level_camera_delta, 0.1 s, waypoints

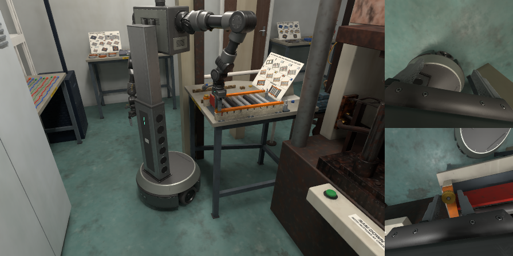R 144 602 1354, 0 100 0, -27 0 96, 39. L -526 987 1936, 0 100 0, 57 0 82, 110. Base. Camera 1549, -1 48 88, 100 2 0

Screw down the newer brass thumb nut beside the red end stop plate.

R500500500500388500496 L500500500500501500500 B500500500
